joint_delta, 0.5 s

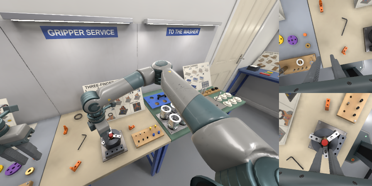R joints 98 14 -99 116 -87 80 -5, 466 18 95, 0 0 -100, -97 -26 0, 20. L joints 106 61 -98 130 -81 89 -114, 459 295 160, 1 0 -100, -5 -100 0, 34. Torso joints 664. Base. Camera 136 -34 587, 75 -34 -57, -41 -91 0

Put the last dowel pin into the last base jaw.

R518611507578511514414500 L500499500500499500501500 B500500500
